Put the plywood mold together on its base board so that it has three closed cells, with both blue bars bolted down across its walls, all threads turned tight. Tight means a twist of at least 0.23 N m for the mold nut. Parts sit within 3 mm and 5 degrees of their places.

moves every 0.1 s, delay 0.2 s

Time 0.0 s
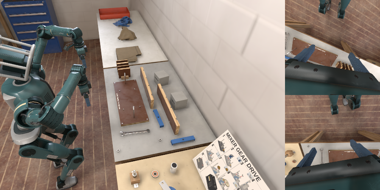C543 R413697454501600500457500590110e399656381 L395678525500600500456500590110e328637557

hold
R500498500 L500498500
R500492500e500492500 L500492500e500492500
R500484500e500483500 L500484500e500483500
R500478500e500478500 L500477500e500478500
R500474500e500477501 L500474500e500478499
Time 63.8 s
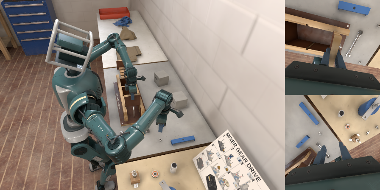C543 R525695398501600500480500402042e477656342 L483720481500600501523501403018e451645545

hold
hold
L500506500
L500514500
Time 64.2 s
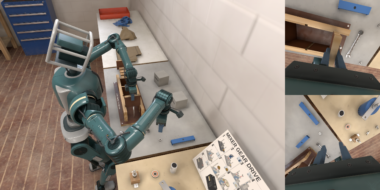C543 R525695398501600500480500402042e477656342 L483721481500600501523501403018e451646545

L500523500
L500530500
L500533500
L500532499
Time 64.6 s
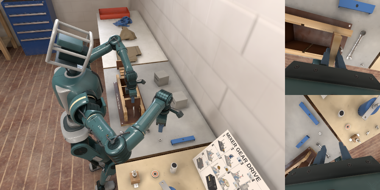C543 R525695398501600500480500402042e477656342 L483731481500600501523501403018e454650544

L500527499499500500500
L500521499
L500514499e503505496
L500508499
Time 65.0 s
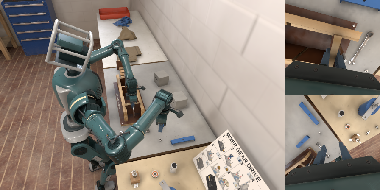C543 R525695398501600499480500402042e477656342 L483743481500600501523501403018e456657543

L500503499
hold
hold
L500501499500500500510
hold
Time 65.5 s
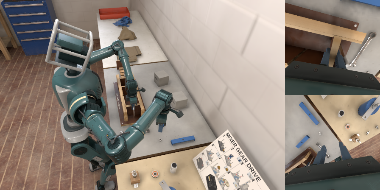C543 R525695398501600499480500402042e477656342 L483745481500600501523501403018e456657542

L500501500
hold
L500496500
L500488500
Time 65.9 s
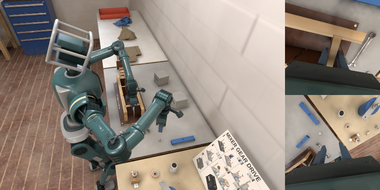C543 R525695398501600500480500402042e477656342 L483745481500600501523501403028e456657542

L500475500
L499462500
L500460502
L499468504
